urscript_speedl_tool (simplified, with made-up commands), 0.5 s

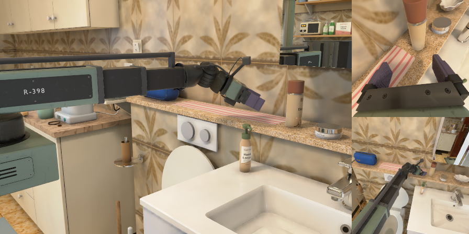R 258 195 1047, 88 46 -10, -11 0 -99, 94. Base. Camera 1287, 0 23 97, 100 1 0

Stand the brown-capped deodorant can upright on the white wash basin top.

speedl(in_tool([0.029, 0.048, 0.050, -0.06, 0.03, 0.03]), a=5)
rq_move(0)
set_base([0.000, 0.000, 0.000])
